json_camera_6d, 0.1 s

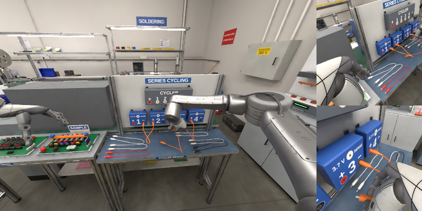R 101 156 703, -33 61 73, 93 9 35, 0, tips 18 39 122, 20 62 123, 7 48 68, -12 46 60. L -435 105 422, 33 89 33, -26 42 -87, 104, tips 9 10 133, 25 -112 135, 6 -113 135, -11 -113 131. Base. Camera 1340, 0 -90 -44
{"right": {"position": [0.101, 0.156, 0.703], "rotation": [-0.147, -0.791, 0.594, 0.933, 0.088, 0.348], "gripper": 0.000, "thumb": [0.018, 0.039, 0.122], "index": [0.020, 0.062, 0.123], "middle": [0.007, 0.048, 0.068], "ring": [-0.012, 0.046, 0.060]}, "left": {"position": [-0.435, 0.105, 0.422], "rotation": [0.907, -0.198, -0.371, -0.264, 0.418, -0.869], "gripper": 0.104, "thumb": [0.009, 0.010, 0.133], "index": [0.025, -0.112, 0.135], "middle": [0.006, -0.113, 0.135], "ring": [-0.011, -0.113, 0.131]}, "base": [0.000, 0.000, 0.000]}

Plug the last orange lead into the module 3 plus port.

{"right": {"position": [0.105, 0.145, 0.718], "rotation": [-0.011, -0.786, 0.618, 0.961, 0.164, 0.225], "gripper": 0.000, "thumb": [0.020, 0.054, 0.115], "index": [0.022, 0.048, 0.115], "middle": [0.007, 0.048, 0.068], "ring": [-0.012, 0.046, 0.060]}, "left": {"position": [-0.435, 0.105, 0.422], "rotation": [0.907, -0.199, -0.371, -0.264, 0.418, -0.869], "gripper": 0.104, "thumb": [0.009, 0.010, 0.133], "index": [0.025, -0.112, 0.135], "middle": [0.006, -0.113, 0.135], "ring": [-0.011, -0.113, 0.131]}, "base": [0.000, 0.000, 0.000]}
